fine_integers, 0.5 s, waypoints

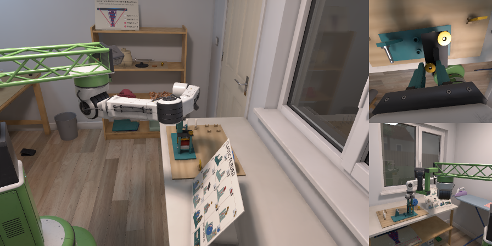R 746 -41 960, 0 0 -100, -34 -94 0, 29. Base. Camera 109 -1098 1659, 47 74 -47, 85 -52 3
74571,-4095,96045,30900,-5487,35,2879,0,0,0

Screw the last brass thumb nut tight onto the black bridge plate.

74578,-4053,96085,30899,-5497,32,1379,-2,10,6
